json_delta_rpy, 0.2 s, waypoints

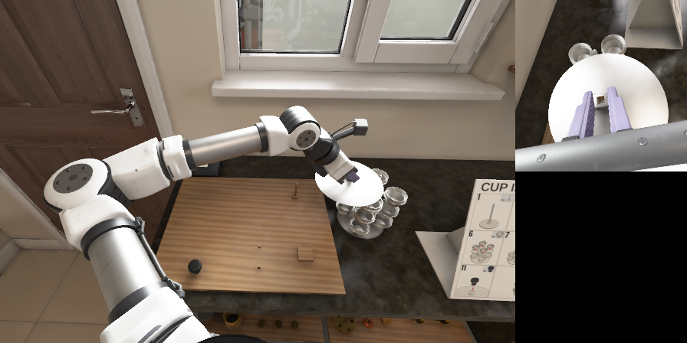R 610 -354 229, 2 -71 -71, -100 -3 0, 18. Base. Head -15 43. Camera 250 -22 640, 71 -19 -68, -26 -97 0

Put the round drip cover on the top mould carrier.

{"arm": {"position": {"x": 0.8, "y": -31.2, "z": 0.5}, "rotation": {"roll": -0.1, "pitch": -0.1, "yaw": 0.0}, "grip": 0.00}, "base": {"forward": -0.2, "left": -0.5, "turn_left": 0.0}, "head": {"pan": -0.2, "tilt": 0.1}}
